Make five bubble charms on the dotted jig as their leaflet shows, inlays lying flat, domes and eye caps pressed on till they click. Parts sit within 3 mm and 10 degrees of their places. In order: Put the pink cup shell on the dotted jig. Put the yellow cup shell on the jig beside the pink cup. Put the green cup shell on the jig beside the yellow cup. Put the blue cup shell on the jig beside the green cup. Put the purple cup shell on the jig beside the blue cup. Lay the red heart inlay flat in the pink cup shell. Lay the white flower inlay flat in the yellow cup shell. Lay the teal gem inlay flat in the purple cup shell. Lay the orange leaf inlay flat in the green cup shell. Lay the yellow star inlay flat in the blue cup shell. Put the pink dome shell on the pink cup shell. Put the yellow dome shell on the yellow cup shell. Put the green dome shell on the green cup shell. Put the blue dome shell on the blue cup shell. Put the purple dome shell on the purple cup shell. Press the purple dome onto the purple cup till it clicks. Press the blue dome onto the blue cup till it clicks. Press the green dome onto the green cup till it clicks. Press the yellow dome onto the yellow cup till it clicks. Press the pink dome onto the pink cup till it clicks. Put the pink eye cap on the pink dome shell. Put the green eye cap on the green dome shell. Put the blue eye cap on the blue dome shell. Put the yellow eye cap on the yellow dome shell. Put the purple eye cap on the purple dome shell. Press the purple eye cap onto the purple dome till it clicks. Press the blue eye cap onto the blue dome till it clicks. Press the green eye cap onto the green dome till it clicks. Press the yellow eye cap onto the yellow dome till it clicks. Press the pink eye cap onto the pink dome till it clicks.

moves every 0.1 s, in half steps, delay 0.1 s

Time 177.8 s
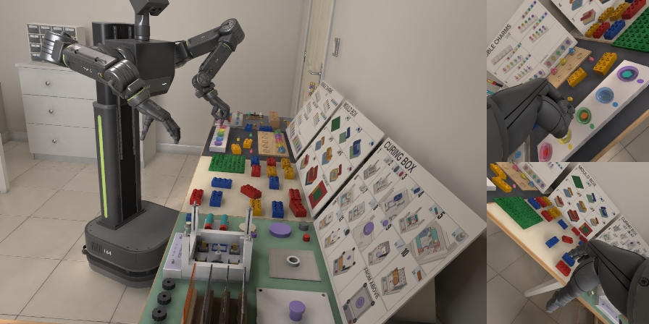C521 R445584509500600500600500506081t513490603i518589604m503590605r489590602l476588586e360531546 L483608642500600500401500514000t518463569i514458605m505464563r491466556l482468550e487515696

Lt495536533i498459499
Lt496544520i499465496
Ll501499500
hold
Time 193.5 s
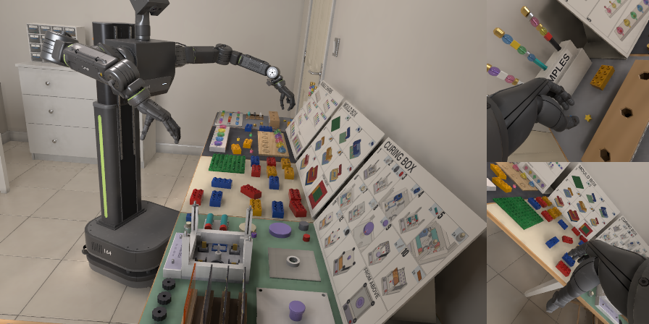C521 R445584509500600500600500506081t513490603i518589604m503590605r489590602l476588586e360531546 L565608742500600500409500541020t513477605i520445605m505445605r492466556l482467550e474547769

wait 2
L499500498500496500500
L499504498500490500500
L499518498
L499530498
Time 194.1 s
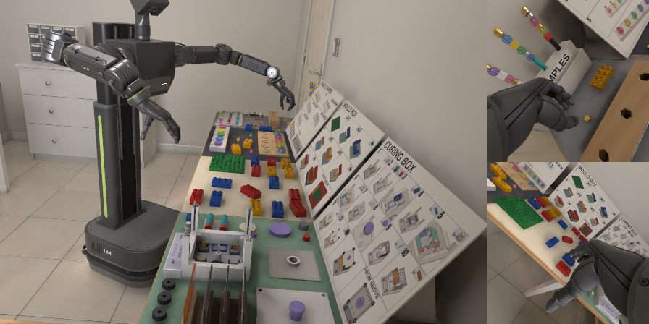C521 R445584509500600500600500506081t513490603i518589604m503590605r489590602l476588586e360531546 L565608742500600500408500540020t513477605i520445605m505445605r492466556l482467550e474547769

L499544498
L498550501
L498552501
L498552501
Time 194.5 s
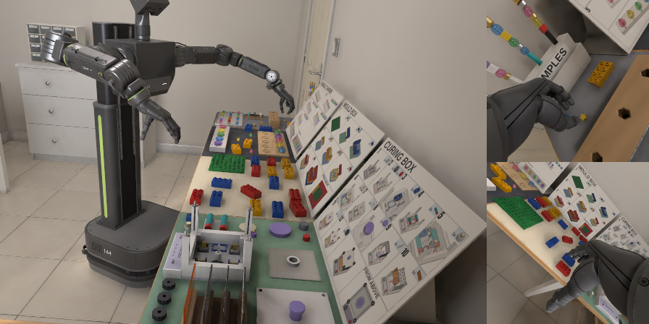C521 R445584509500600500600500506081t513490603i518589604m503590605r489590602l476588586e360531546 L565614742500600500407500537020t513477605i520445605m505445605r492466556l482467550e475548768

L497546499
L498538501
L498528501
L498518501
